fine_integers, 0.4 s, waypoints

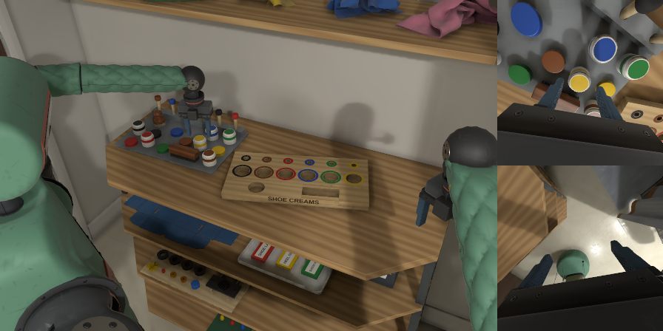R 752 -288 1080, 0 0 -100, 0 -100 0, 110. L 667 639 875, 0 0 -100, 73 -69 0, 61. Camera 101 -636 1773, 41 68 -61, 84 -55 -5
75192,-28803,107955,31395,4,-34,11000,66650,63919,87525,-28835,-12441,-13,6060

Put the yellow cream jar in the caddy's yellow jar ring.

75190,-28853,107973,31396,13,-32,11000,66470,63978,84032,-28836,-12433,-52,6060
